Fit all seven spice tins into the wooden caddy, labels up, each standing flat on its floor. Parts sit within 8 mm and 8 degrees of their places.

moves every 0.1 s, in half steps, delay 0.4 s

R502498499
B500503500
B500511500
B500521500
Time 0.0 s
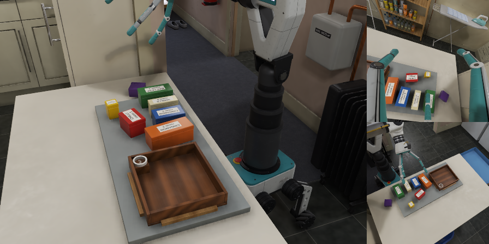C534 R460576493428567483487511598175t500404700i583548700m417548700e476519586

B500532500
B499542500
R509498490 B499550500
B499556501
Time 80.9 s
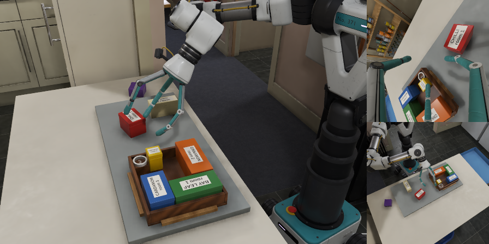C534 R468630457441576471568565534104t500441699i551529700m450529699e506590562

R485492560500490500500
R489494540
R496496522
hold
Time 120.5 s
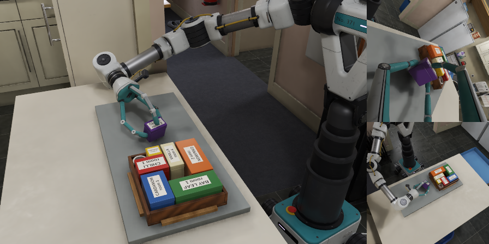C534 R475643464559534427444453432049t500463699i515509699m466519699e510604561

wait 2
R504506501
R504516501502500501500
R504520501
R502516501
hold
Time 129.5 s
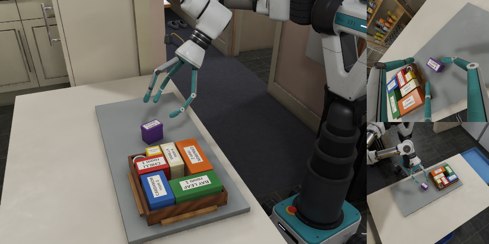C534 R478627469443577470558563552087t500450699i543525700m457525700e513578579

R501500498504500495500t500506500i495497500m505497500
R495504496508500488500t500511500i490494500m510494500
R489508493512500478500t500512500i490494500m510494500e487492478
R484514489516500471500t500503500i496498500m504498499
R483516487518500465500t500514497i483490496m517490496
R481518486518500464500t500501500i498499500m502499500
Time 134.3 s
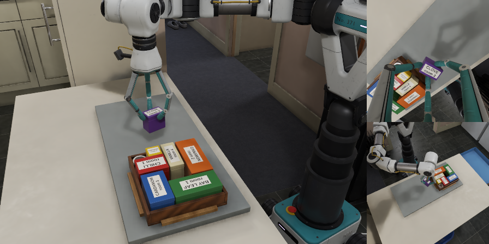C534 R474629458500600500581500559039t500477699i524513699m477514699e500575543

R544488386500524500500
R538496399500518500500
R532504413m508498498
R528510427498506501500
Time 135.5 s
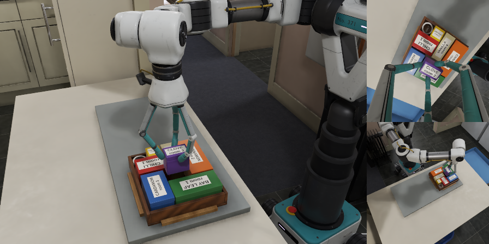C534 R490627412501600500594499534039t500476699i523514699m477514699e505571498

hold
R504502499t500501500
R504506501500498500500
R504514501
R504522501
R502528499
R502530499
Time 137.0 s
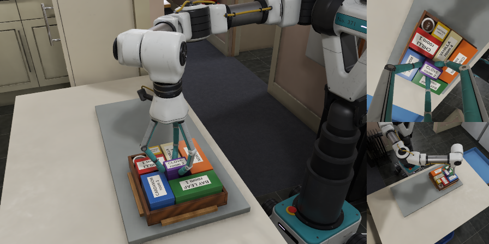C534 R490638412501600500594499535039t500476699i523514699m477514699e505576499

Ri498500500m502500500
Rt500499500i501500500m499500500
Rt500498500i501501500m499501500
Rt500497500i502501500m498501500
Rt500497500i502502500m498502500
Rt500492500i506504500m494504500
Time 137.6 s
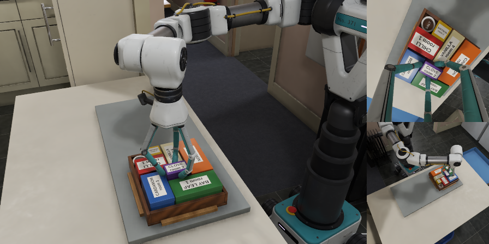C534 R490640412501600500594499535040t500476699i524514699m476514699e505578499

Rt500487500i510506500m490506500
Rt500486500i511506500m490506500
Rt500489500i509505500m492504500
Rt500494501i506503501
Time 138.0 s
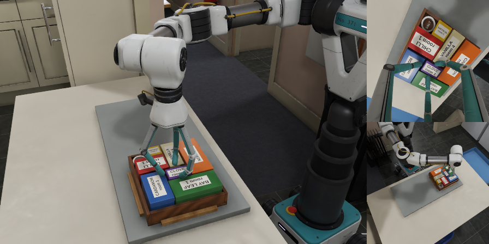C534 R490640412501600500594499535043t500474699i525515699m475515699e505578499

hold
Rt500499501i501500501m501500500
R502502501t500500501m504498501
Rt500501500i499499501m505497500
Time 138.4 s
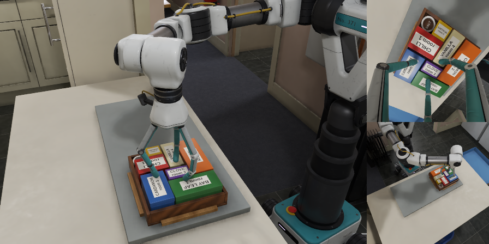C534 R490640412501600500594499535068t500460699i535521699m465520699e505578499

Rt500502500i498499501
Rt500503500i498498501m502499500
Rt500503500i498498500
R502500499t500497500i502500500m496503500
R502486499t500490500i508504500m491505500
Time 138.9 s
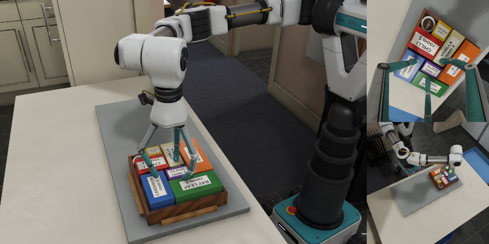C534 R490640412501600500594499535068t500459700i537521700m467519699e505578499

R504466501498500501500t500482500i515508500m486508500
R509444505492500508500t500484500i514508500m487507500
R513432512483500516500t500492500i506503500
R517434515475500524500t500499500i500500499
R518440517472500527500i498499500
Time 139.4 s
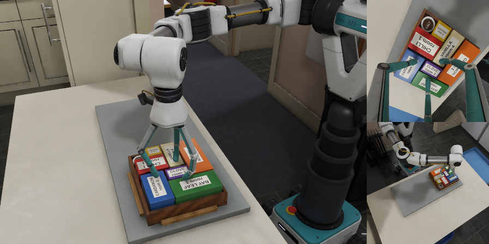C534 R490639412501600500594499535072t500457700i538522700m465521699e505578499

R520444518469500529500
R520448518469500529500
R520450516469500529500e491486576
R519456515472500526500
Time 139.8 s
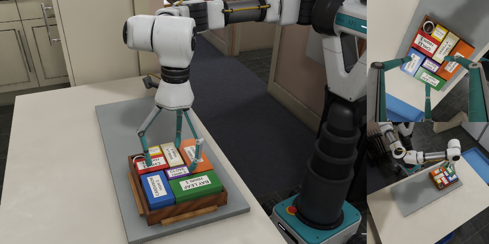C534 R490629413493599491593510534101t500443700i550528700m452528699e502574506

R518462511477500523500
R514470510481500517500
R511476505486500515500
R507482504491500510500
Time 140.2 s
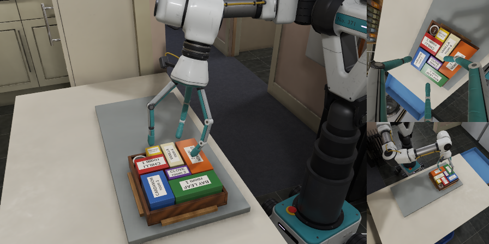C534 R492620415475593473590533530099t500444700i549528700m452528699e500571520

R506488502
R504494499498500501500
hold
hold
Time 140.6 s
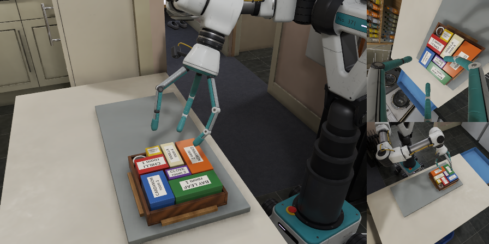C534 R493614416464585461585547525099t500444700i549528700m452528699e500570528

hold
hold
hold
hold
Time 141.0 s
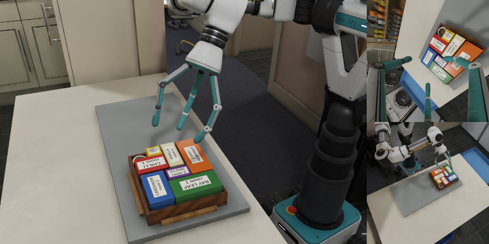C534 R494613416462583460584549524099t500444700i549528700m452528699e500570529

hold
hold
hold
hold
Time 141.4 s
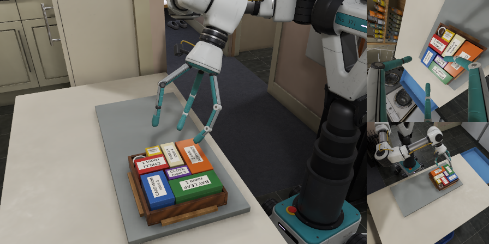C534 R494613416462583459584549524099t500444700i549528700m452528699e500570530

hold
hold
hold
hold
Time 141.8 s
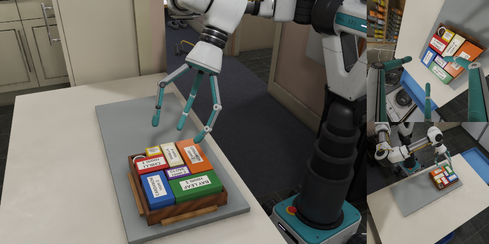C534 R494613416462583459584549524099t500444700i549528700m452528699e500570530

done
